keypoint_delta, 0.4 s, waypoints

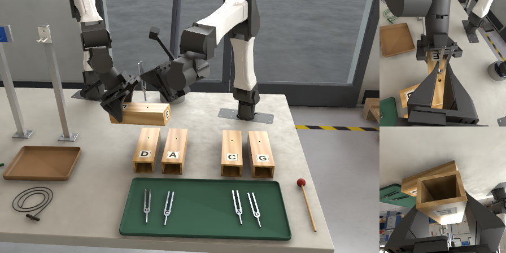R -212 587 1014, 53 83 -15, 26 1 97, 60. L -129 441 982, -73 53 42, 51 3 86, 15. Camera 1495, 0 53 85, 100 0 0

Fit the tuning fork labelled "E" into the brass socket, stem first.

R500500500503500510497500490 L498503503496500492507501509
